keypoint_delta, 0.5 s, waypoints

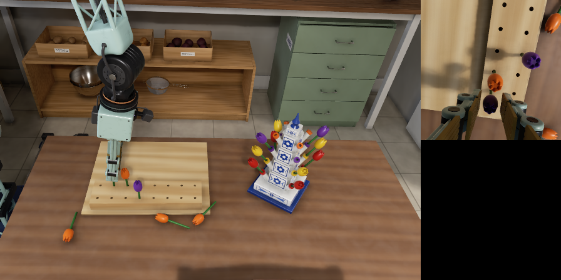R -238 759 716, -18 98 -1, 5 0 -100, 34. Base. Camera 870, 3 66 75, 100 -5 0

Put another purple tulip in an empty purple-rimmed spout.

R498508500500501499500500499 B500500500
